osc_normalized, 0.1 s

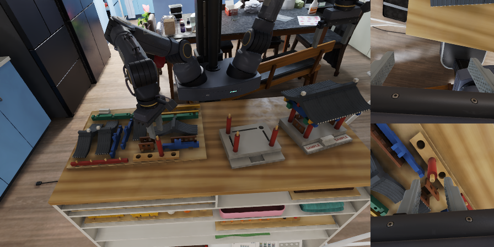R 543 -341 151, 0 -1 -100, 81 -59 1, 34. L 340 371 287, 0 0 -100, 0 -100 0, 110. Base. Camera 1066 -274 650, -73 5 -68, 14 99 -8

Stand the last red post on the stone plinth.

[0.000, 0.000, -0.094, 0.000, 0.000, 0.000, 0.38, 0.000, 0.000, 0.000, 0.000, 0.000, 0.000, -1.00, 0.000, 0.000, 0.000]
